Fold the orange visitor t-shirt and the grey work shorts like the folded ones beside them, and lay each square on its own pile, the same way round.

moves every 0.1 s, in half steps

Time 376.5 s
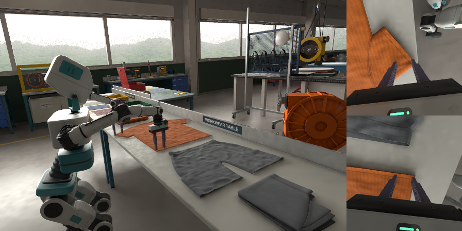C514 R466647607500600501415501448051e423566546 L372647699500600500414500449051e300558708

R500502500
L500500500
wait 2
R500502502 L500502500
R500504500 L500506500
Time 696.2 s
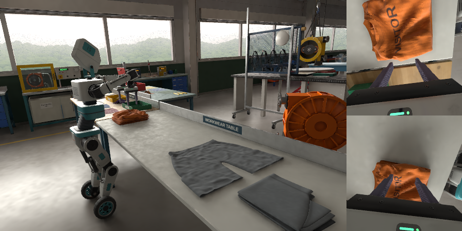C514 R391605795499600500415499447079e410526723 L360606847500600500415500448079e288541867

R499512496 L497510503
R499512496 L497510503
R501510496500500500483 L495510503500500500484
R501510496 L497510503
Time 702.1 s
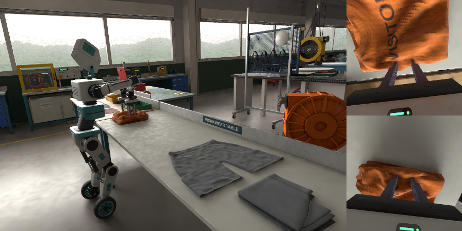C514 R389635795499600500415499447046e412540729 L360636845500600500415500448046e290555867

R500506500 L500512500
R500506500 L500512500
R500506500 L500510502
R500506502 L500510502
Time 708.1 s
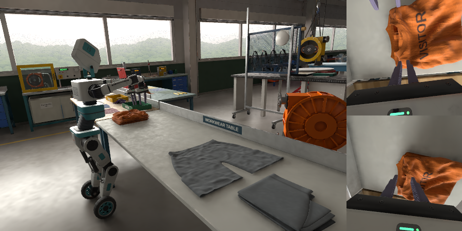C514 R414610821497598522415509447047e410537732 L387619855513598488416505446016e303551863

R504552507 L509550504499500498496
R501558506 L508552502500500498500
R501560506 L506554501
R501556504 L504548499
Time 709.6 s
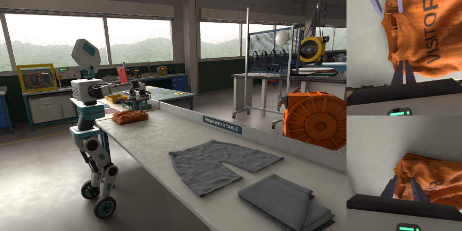C514 R414629823496597522415509447047e410549734 L389636855514598488416506446008e305559861

L500506500
L500506500
L500506498
L500506498
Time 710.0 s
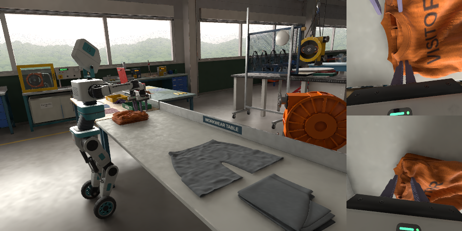C514 R414629823496597522415509447047e410549734 L389637855514598489416506446008e305560861

hold
L500506500
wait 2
R502506500
R502512500
R502518500
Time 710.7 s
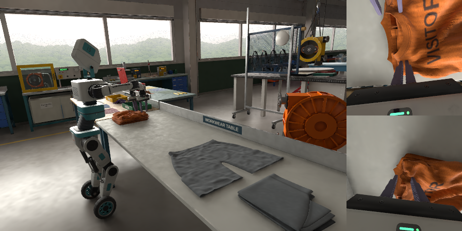C514 R414630822496597522415509447047e410549734 L389637855514598489416506446008e305560861

R504520501500500498500
R504518499
R502514499500500500489
R500508500
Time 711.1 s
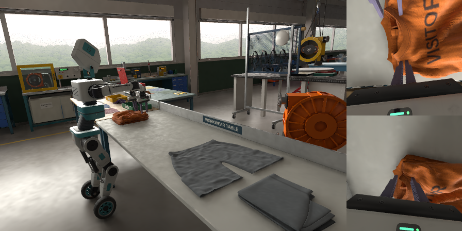C514 R415634822497597523416510447047e410551734 L389637855514598489416506446008e305560861

R498502500500500500479
R498500500
R500500500500500500469
R500502500
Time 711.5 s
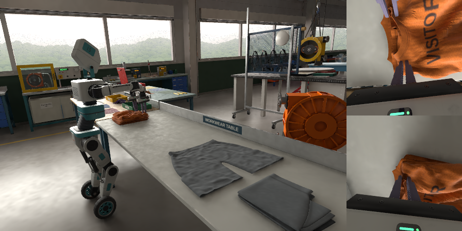C514 R415634822497597523416510447016e410551734 L389637855514598489416506446008e305560861

R498502500500500500492
R499500498500500500492
R499500498500500500495
hold
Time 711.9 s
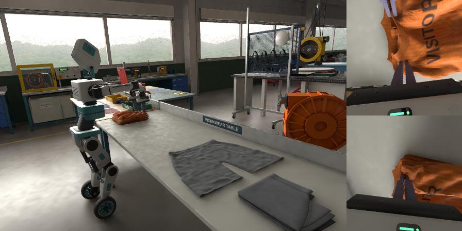C514 R414634822497597523416510447007e411551734 L389637855514598489416506446008e305560861

hold
hold
hold
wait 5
R500498500
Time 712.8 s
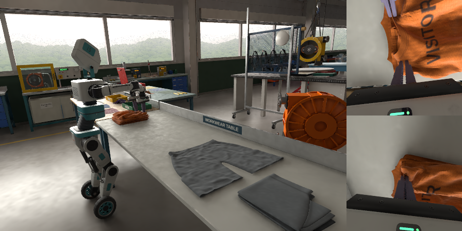C514 R414634822497597523416510447003e411551734 L389637855514598489416506446008e305560861

R502492500
R502486500498500500500
R502484499
R505482497
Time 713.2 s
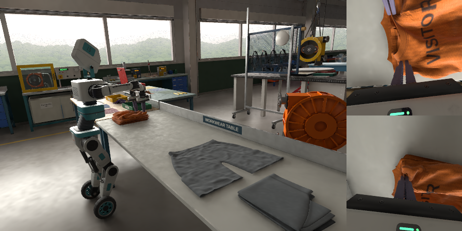C514 R414632822497598522416510447003e411550734 L389637855514598489416506446008e305560861

R507482496500502500500
R507484496
R509486496
R512488494
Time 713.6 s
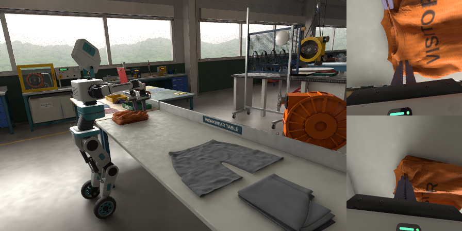C514 R416628821498598522415510448003e411548732 L389637855514598489416506446008e305560861

R516490493
R514494495
R509496496 L500506500
R507498497
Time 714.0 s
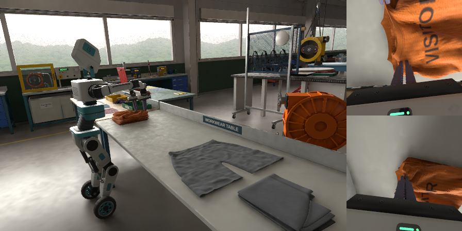C514 R418626820497597522415510448003e412547731 L389637855515598488416506446008e305560861

hold
hold
hold
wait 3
R502502500498500500500
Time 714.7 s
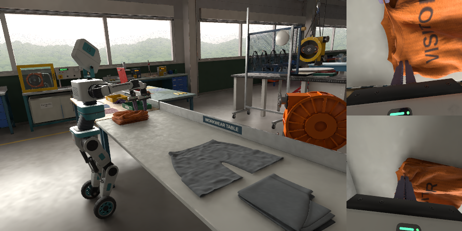C514 R419626819497598522415510448003e412547731 L389637855515598488416506446008e305560861

R501506502
R501512504498500500500
R503514507497500497500
R503516507495500495500
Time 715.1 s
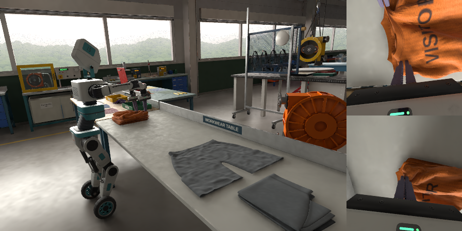C514 R419628821499598520416509447003e411548733 L389637855514598488416506446008e305560861

R501518506
R501518506497502497500
R501518504497500497500
R499520504497500497500
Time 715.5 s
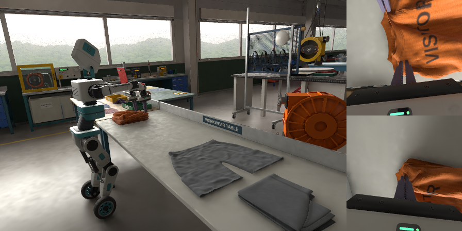C514 R419632821501599517416510447003e409550737 L389637855514598489416506446008e305560861

R499520504
R500520502
R500518500
R498514500
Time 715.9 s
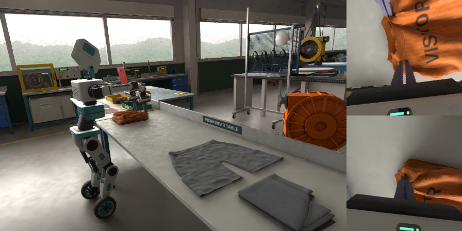C514 R419636822502599517416510447003e408552738 L389637855514598489416506446008e305560861

R498510500500500500510
R503508503500500500509
R507506504500500500521
R509504506
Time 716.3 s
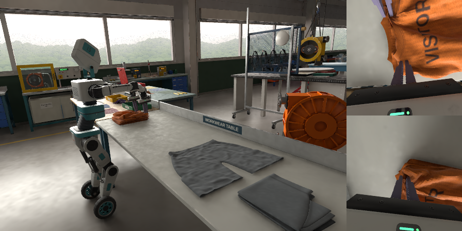C514 R420637822502599517416511447013e408553738 L389637855514598489416506446008e305560861

R509504506500500500525
R512504509
R516504510500500500539
R515504508
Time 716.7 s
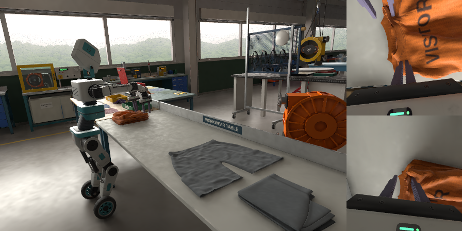C514 R423637824502598517415511448051e407554741 L389637855514598489416506446008e305560861

R511506507498500500515
R513506507
R509506506
R509506506
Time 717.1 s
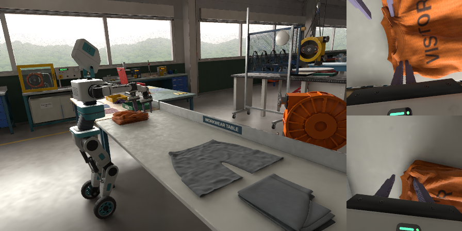C514 R424637825501599516415510447065e405555743 L389637855515598489416506446008e305560861

hold
hold
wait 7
R504498501502500499500 L500498500500500500505
R504490501 L500490500500500500507
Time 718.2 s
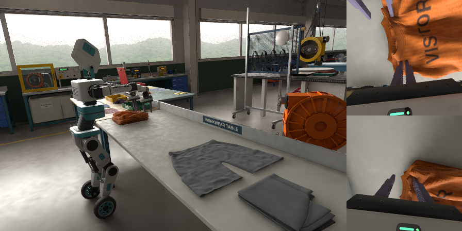C514 R425636825501599516415510447064e404555743 L389636855515598489416506446008e305560861

R504476501502500499500 L500476500
R502460500502500499503 L498460500500500500518
R499446498 L496446499
R495442495498500500510e502462492 L495442497501502502514
